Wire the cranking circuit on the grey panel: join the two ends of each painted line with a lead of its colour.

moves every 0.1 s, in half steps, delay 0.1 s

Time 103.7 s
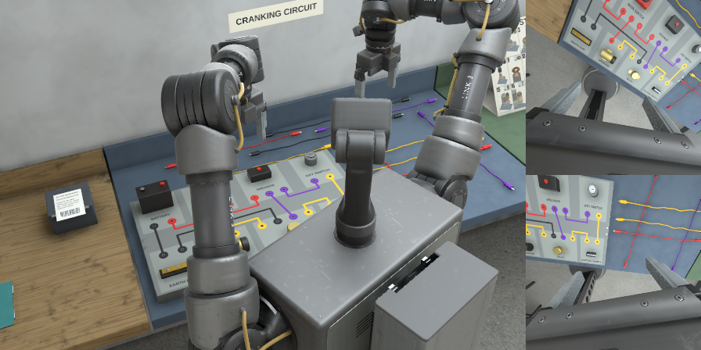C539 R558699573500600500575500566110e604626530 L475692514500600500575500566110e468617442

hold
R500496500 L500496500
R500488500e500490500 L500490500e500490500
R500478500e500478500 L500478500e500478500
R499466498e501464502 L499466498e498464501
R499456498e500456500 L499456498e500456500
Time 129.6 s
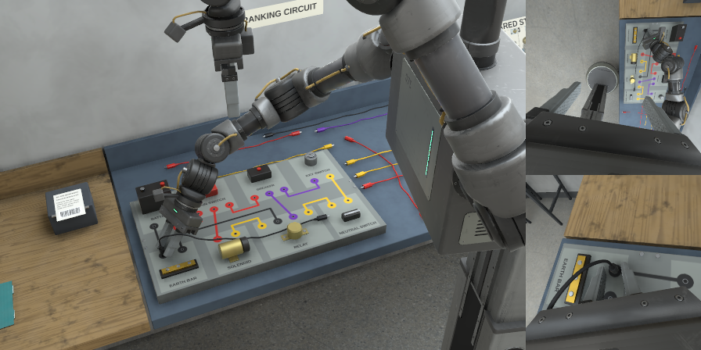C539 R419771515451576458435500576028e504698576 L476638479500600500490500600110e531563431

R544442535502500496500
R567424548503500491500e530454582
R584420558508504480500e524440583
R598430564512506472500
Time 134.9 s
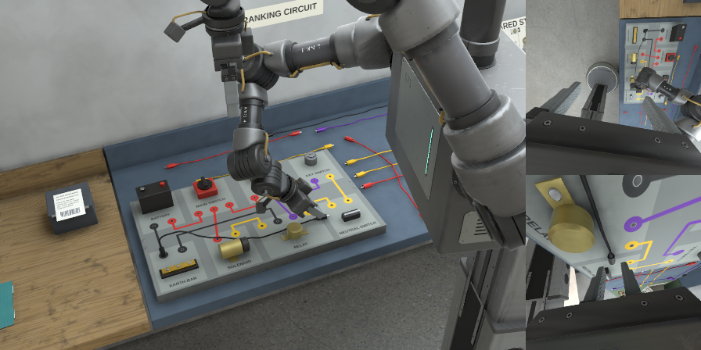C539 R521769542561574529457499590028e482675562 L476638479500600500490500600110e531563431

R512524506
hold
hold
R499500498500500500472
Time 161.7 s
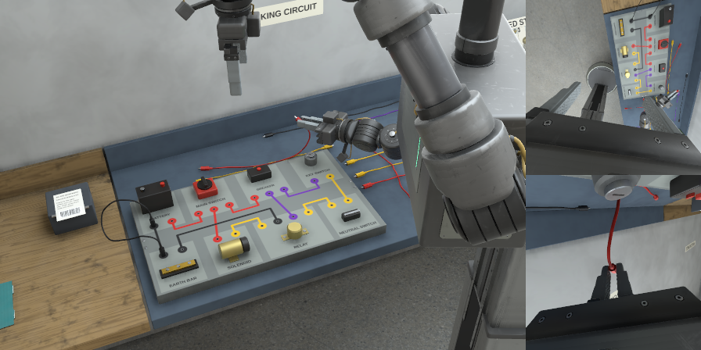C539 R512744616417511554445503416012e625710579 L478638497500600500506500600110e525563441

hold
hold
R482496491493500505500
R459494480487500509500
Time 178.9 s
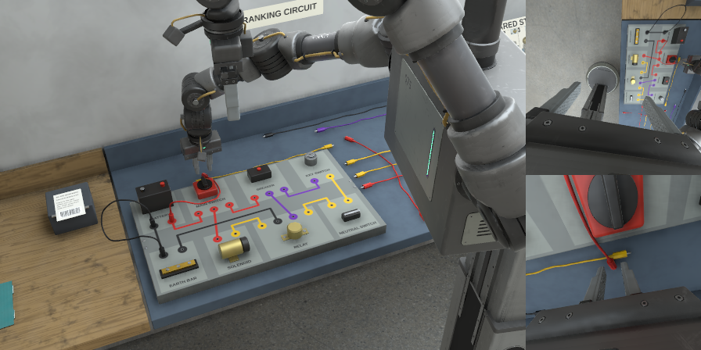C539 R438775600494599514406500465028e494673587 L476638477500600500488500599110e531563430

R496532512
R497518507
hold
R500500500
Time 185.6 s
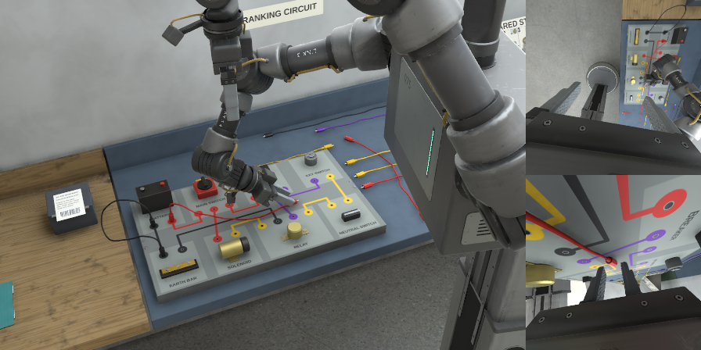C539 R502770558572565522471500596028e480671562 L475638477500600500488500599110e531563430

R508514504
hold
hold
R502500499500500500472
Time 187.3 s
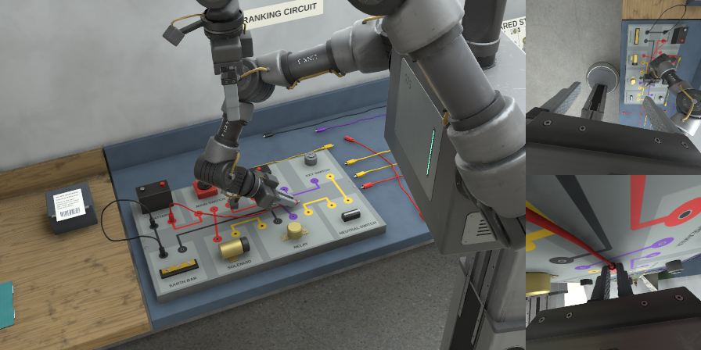C539 R504772559573564524469500595013e480675558 L475638477500600500488500599110e531563430

R470420499496502515500
R452398497491504528500
R432394493485510542500e518372607
R422404493482514551500
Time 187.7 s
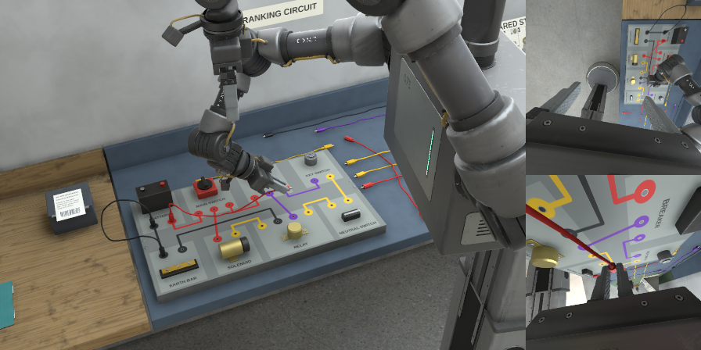C539 R495755558562576518472500596013e481655574 L475638477500600500488500599110e531563430

R414418492479518558500
R409430492479520561500
R405442493480524562500
R403452494484524562500
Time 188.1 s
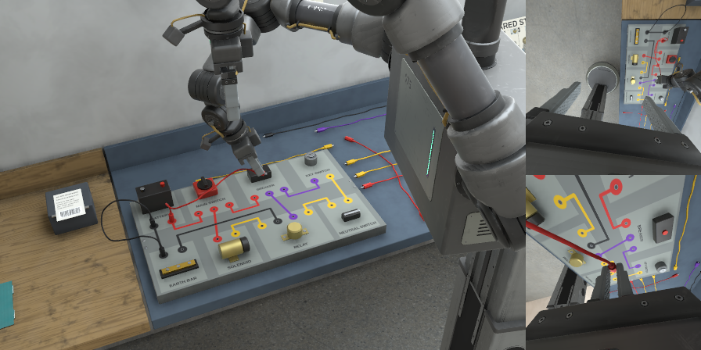C539 R481742557534594503482503598013e489642589 L476638477500600500488500599110e531563430

R396460494488526564500
R389468494491524565500e543490541
R385484495497520563500e523502523
R382500494502516562500e508516509
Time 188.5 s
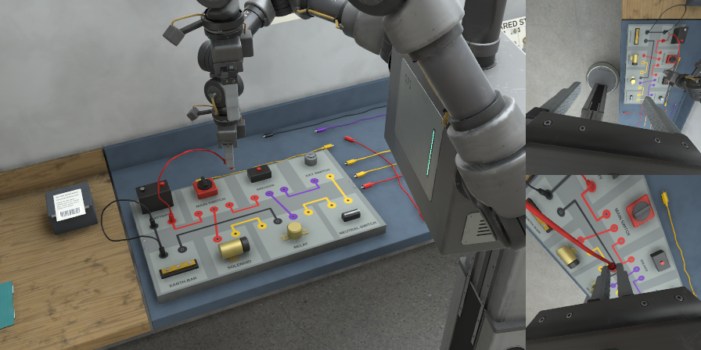C539 R458734556488599494497506600013e500638602 L476638477500600500488500599110e531564430

R386532494506512561500e495540496
R398562493507508559500e489558488
R434590492506502551500e494576487
R467604491506498544500
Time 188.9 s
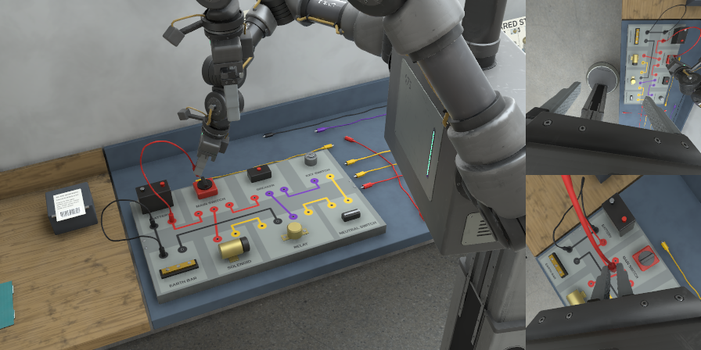C539 R438743554452588499502503600013e499647601 L475638477500600500488500599110e531563430

R495606493505496535500
R507594495502496528500
R509580496501496516500
R509566496e497546482
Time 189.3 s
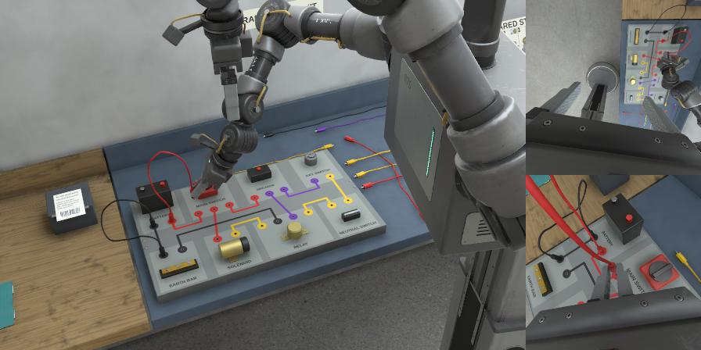C539 R438761554437577500500501600013e501662599 L476638477500600500488500599110e531563430

R504544495e494528485
R502526496e500518493
hold
R503504501
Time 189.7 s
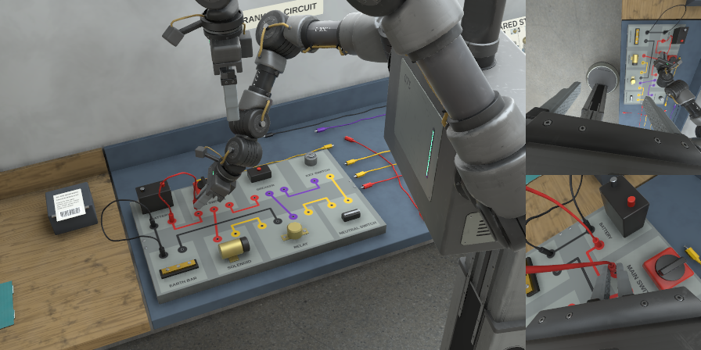C539 R438767553436577499499500600013e500666598 L475638477500600500488500599110e531563430

hold
hold
hold
hold
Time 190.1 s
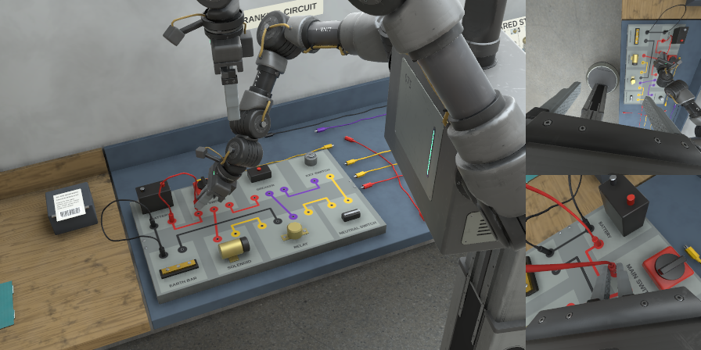C539 R438767553436577499499500600013e500666598 L476638477500600500488500599110e531563430

hold
R502506499
R503512498
R503516498
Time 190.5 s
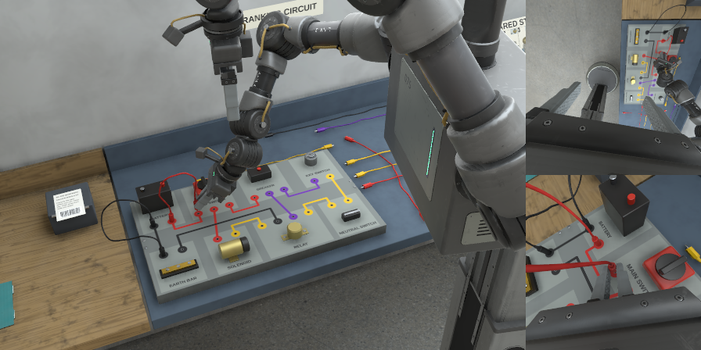C539 R438767553436577499499500600013e500666597 L475638477500600500488500599110e531563430

R502516499
R499516498
R499514498
hold
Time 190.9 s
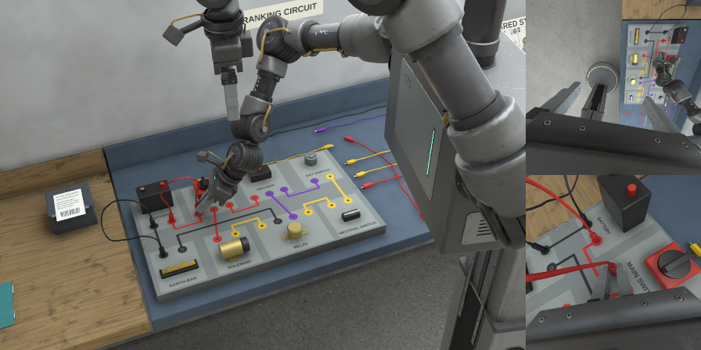C539 R439770553436577500499500600013e500669596 L476638477500600500488500599110e531563430

R499508498
hold
hold
R501514497
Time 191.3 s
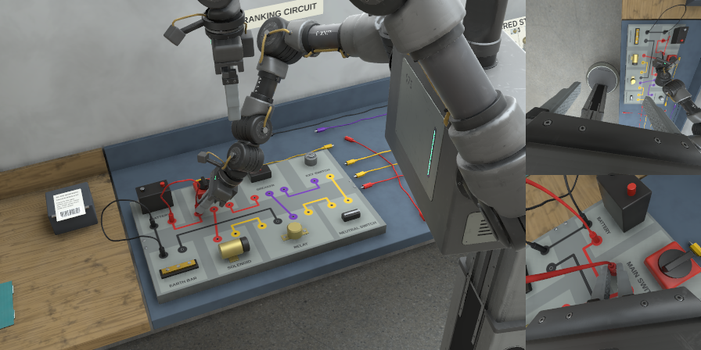C539 R439771553436577500500500600013e500669596 L476638477500600500488500599110e531563430

R502520499
R502524499
R502524499
hold
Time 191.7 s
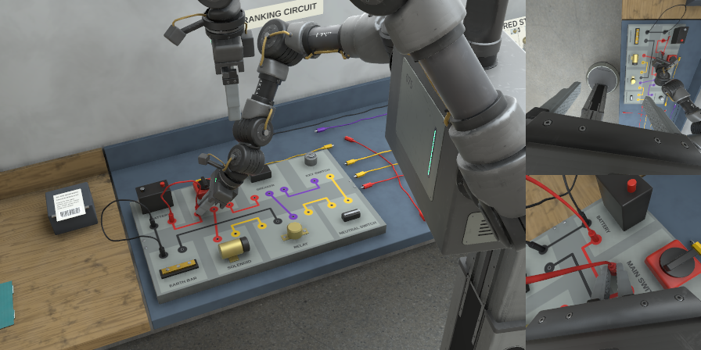C539 R439772553435576500500500600013e500671596 L476638477500600500488500599110e531563430

hold
hold
R500514500
R500506500
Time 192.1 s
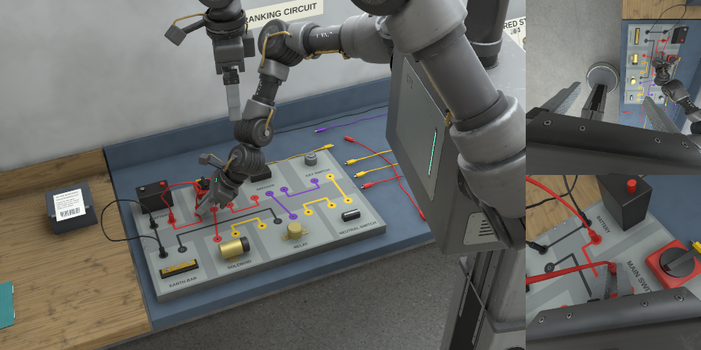C539 R439772553435576500500500600013e500671596 L476638477500600500488500599110e531563430

R500502500
R502498499
hold
hold
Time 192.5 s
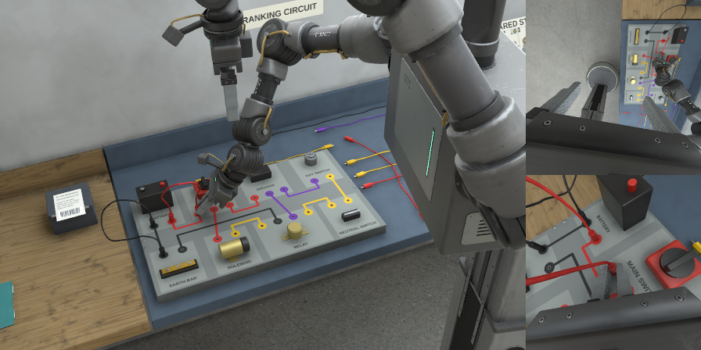C539 R439772553436577499499500600013e500670596 L475638477500600500488500599110e531563430

hold
R502498499500500500519
hold
hold
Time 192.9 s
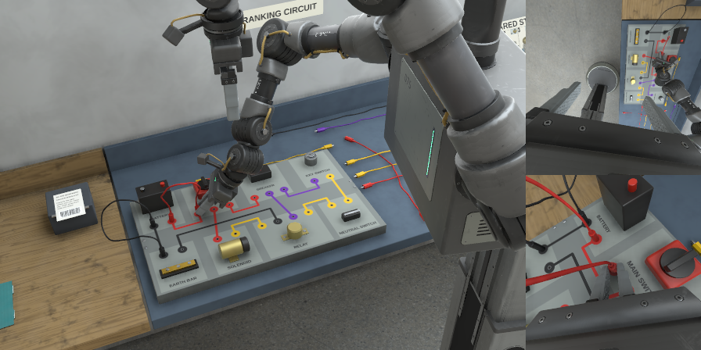C539 R439772553436577499499500600029e500670596 L475638477500600500488500599110e531563430

hold
R502496499
R513482501
R531466506e515474526
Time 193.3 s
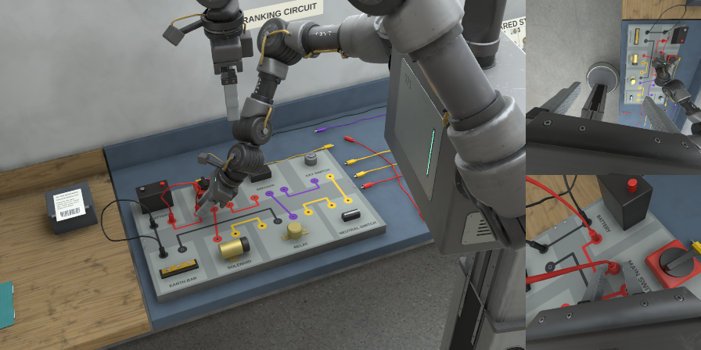C539 R439771553436577499499500600032e501670596 L475638477500600500488500599110e531563430

R561446518e542462554
R592434534502498499500e574462575
R611436552507496495500
R620446565513494491500
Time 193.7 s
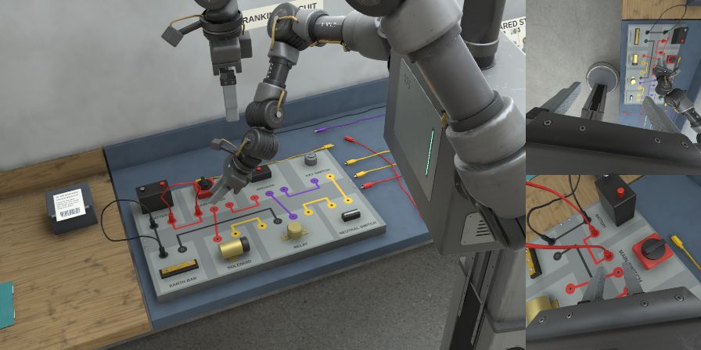C539 R451761557437577500499499600032e508664605 L475638477500600500488500599110e531563430

R620462575520492484500
R619474581526492477500
R616484583531492471500
R615490586533494467500
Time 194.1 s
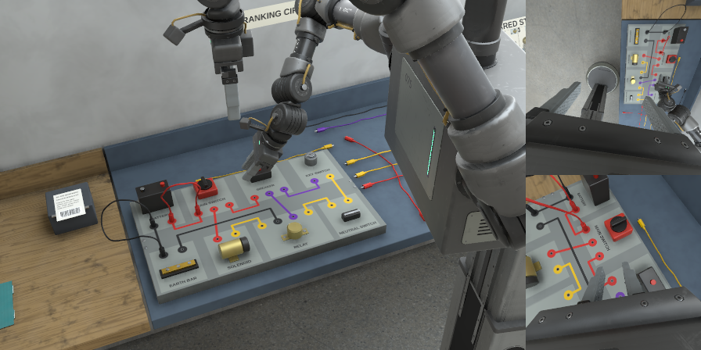C539 R474754571445583507493487599032e525656618 L476638477500600500488500599110e531563430

R612494588534494464500
R611498591533494460500
R607502591532492458500
R608506593532492456500
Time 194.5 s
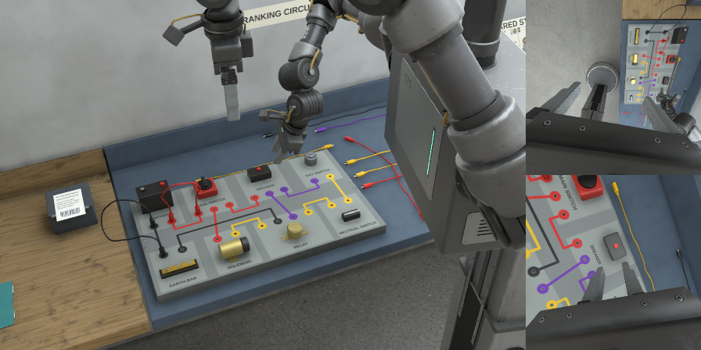C539 R498753589468591525481467593032e535650622 L476638477500600500488500599110e531563430

R607508594533492453500
R607508594533492453500
R605508595530492452500
R604510594527494452500
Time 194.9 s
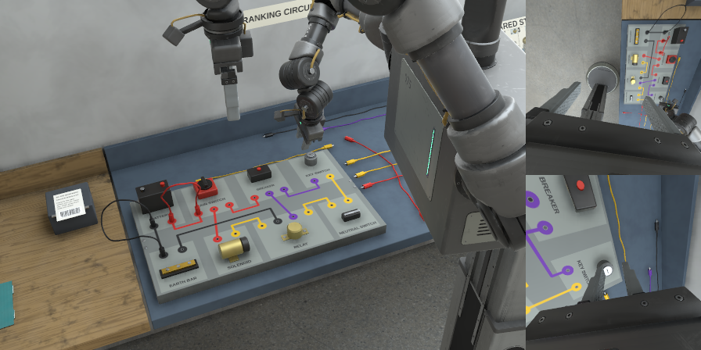C539 R515754604489591540467458585032e536650623 L475638477500600500488500599110e531563430

R604512594525494451500
R605512595522492451500
R605512595519492450500
R603510596516494453500
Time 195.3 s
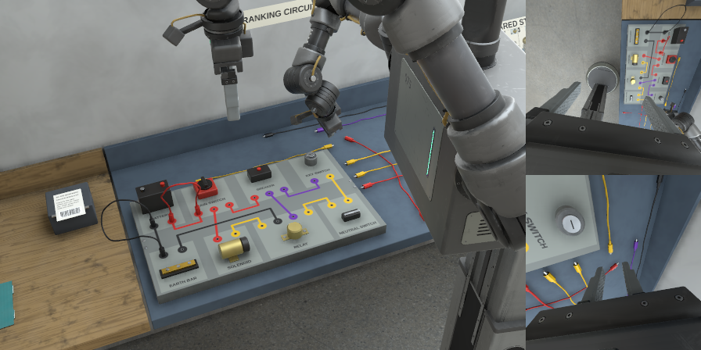C539 R535756622514583554449460576032e537652623 L475638477500600500488500599110e531563430

R603512596513494455500
R604510598509494457500
R607512598506494459500e529510507
R606512600503494462500e532510507
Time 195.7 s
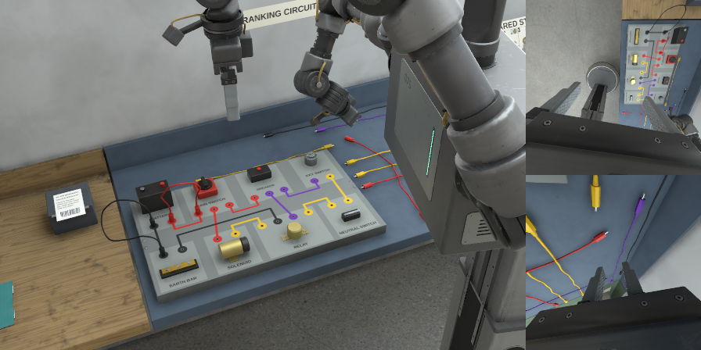C539 R554758641535571561436471571032e540653623 L475638477500600500488500599110e531563430

R606512600499494467500e531510506
R604512601497492471500e525506505
R604514601492490479500e531502506
R601516600490488485500
